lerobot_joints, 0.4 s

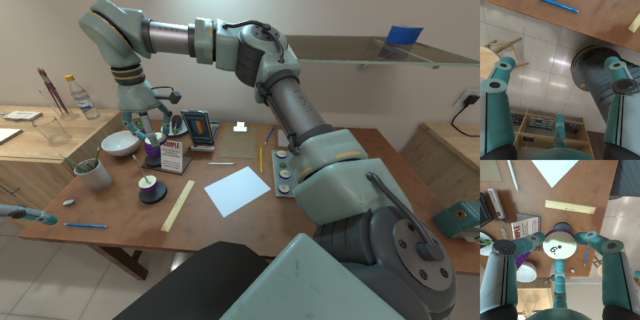R joints 112 26 -96 80 -112 119 90, 547 -142 257, -1 0 -100, -24 97 0, 52, tips 0 -35 147, 30 17 146, -29 16 146. L joints 108 41 -94 104 -114 116 -66, 480 200 210, 0 0 -100, 0 -100 0, 142, tips 0 82 147, 71 -41 147, -71 -41 147. Torso joints 258. Base. Head -41 43. Camera 89 -54 549, 55 -48 -69, -66 -75 0
{"right_j1.pos": 111.7, "right_j2.pos": 25.8, "right_j3.pos": -96.5, "right_j4.pos": 80.1, "right_j5.pos": -111.8, "right_j6.pos": 119.1, "right_j7.pos": 90.3, "right_grip.pos": 37, "right_thumb_x.pos": 0.0, "right_thumb_y.pos": -35.3, "right_thumb_z.pos": 146.5, "right_index_x.pos": 29.6, "right_index_y.pos": 17.2, "right_index_z.pos": 146.1, "right_middle_x.pos": -28.7, "right_middle_y.pos": 16.5, "right_middle_z.pos": 145.9, "left_j1.pos": 107.7, "left_j2.pos": 40.9, "left_j3.pos": -94.0, "left_j4.pos": 103.7, "left_j5.pos": -113.8, "left_j6.pos": 115.5, "left_j7.pos": -65.5, "left_grip.pos": 100, "left_thumb_x.pos": 0.0, "left_thumb_y.pos": 82.0, "left_thumb_z.pos": 146.6, "left_index_x.pos": 71.1, "left_index_y.pos": -41.0, "left_index_z.pos": 146.5, "left_middle_x.pos": -71.1, "left_middle_y.pos": -41.0, "left_middle_z.pos": 146.5, "t1.pos": 257.9, "forward.pos": 0.0, "left.pos": 0.0, "turn_left.pos": 0.0, "pan.pos": -41.2, "tilt.pos": 43.0}

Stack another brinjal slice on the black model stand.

{"right_j1.pos": 108.6, "right_j2.pos": 13.2, "right_j3.pos": -97.8, "right_j4.pos": 62.3, "right_j5.pos": -112.1, "right_j6.pos": 117.3, "right_j7.pos": 85.6, "right_grip.pos": 26, "right_thumb_x.pos": 0.0, "right_thumb_y.pos": -31.4, "right_thumb_z.pos": 145.7, "right_index_x.pos": 25.6, "right_index_y.pos": 14.5, "right_index_z.pos": 145.1, "right_middle_x.pos": -25.1, "right_middle_y.pos": 13.9, "right_middle_z.pos": 145.0, "left_j1.pos": 107.7, "left_j2.pos": 40.9, "left_j3.pos": -94.0, "left_j4.pos": 103.7, "left_j5.pos": -113.8, "left_j6.pos": 115.5, "left_j7.pos": -65.5, "left_grip.pos": 100, "left_thumb_x.pos": 0.0, "left_thumb_y.pos": 82.0, "left_thumb_z.pos": 146.6, "left_index_x.pos": 71.1, "left_index_y.pos": -41.0, "left_index_z.pos": 146.5, "left_middle_x.pos": -71.1, "left_middle_y.pos": -41.1, "left_middle_z.pos": 146.5, "t1.pos": 257.9, "forward.pos": 0.1, "left.pos": 0.1, "turn_left.pos": 0.0, "pan.pos": -41.2, "tilt.pos": 43.0}
